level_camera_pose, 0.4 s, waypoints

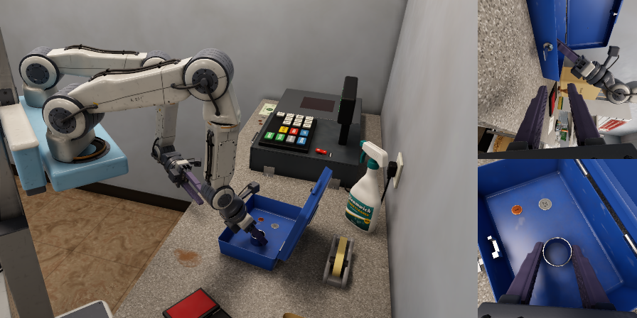R 85 741 868, 47 82 33, 57 0 -82, 42. L -88 693 987, 58 17 -80, 20 -98 -6, 30. Camera 1677, 2 49 87, 100 -4 0
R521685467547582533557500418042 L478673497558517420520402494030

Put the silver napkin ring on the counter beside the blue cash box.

R521682467548582532556500417032
